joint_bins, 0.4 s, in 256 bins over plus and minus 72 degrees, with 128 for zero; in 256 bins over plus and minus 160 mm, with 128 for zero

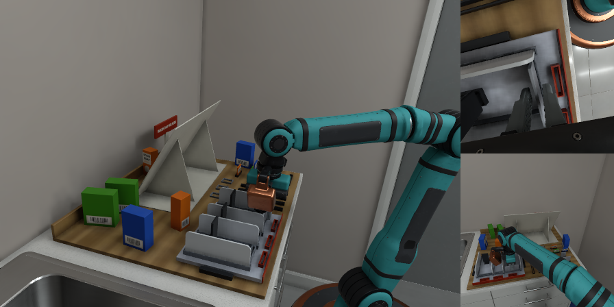R joints -12 -20 116 0 84 -61, 443 79 64, 0 0 -100, -96 29 0, 17. Base. Camera 560 901 554, -1 -93 -36, -100 -1 6

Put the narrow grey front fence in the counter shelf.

136 127 119 128 138 120 39 128 128 128
